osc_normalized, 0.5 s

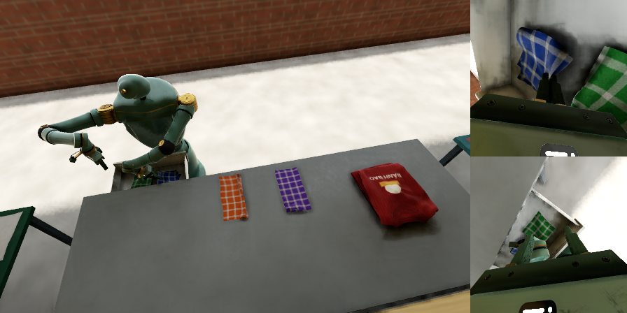R 418 -279 948, 0 -1 -100, -65 -76 1, 59. L 385 -36 695, 1 62 -78, 1 -78 -62, 4. Base. Camera 1292 386 1955, -62 6 -78, 16 99 -4

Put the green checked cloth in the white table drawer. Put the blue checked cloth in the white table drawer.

[0.000, 0.000, 0.000, 0.000, 0.000, 0.000, -0.08, 0.001, -0.002, 0.009, 0.000, 0.000, 0.000, 0.77, 0.000, 0.000, 0.000]
